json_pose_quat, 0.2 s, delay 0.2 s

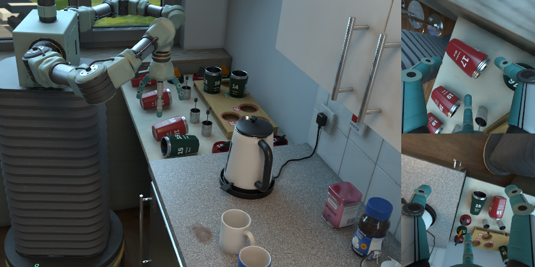R 439 -299 1124, 0 0 -100, 0 100 0, 142, tips 0 -82 147, 71 41 147, -71 41 147. L 399 416 980, -41 -11 -91, 27 93 -23, 108, tips 0 62 146, 54 -31 147, -54 -31 147. Base. Camera 458 -1684 1827, 8 86 -51, 100 -5 6
{"right": {"position": [0.439, -0.299, 1.124], "rotation": [0.001, 0.000, -1.000, 0.000], "gripper": 0.142, "thumb": [0.000, -0.082, 0.147], "index": [0.071, 0.041, 0.147], "middle": [-0.071, 0.041, 0.147]}, "left": {"position": [0.399, 0.416, 0.980], "rotation": [0.197, -0.160, -0.963, 0.088], "gripper": 0.108, "thumb": [0.000, 0.062, 0.146], "index": [0.054, -0.031, 0.147], "middle": [-0.054, -0.031, 0.147]}, "base": [0.000, 0.000, 0.000]}

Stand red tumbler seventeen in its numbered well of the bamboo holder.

{"right": {"rotation": [0.001, 0.000, -1.000, -0.001]}, "left": {"position": [0.395, 0.417, 0.969], "rotation": [0.209, -0.145, -0.964, 0.080], "thumb": [0.000, 0.063, 0.146], "index": [0.054, -0.031, 0.146]}}
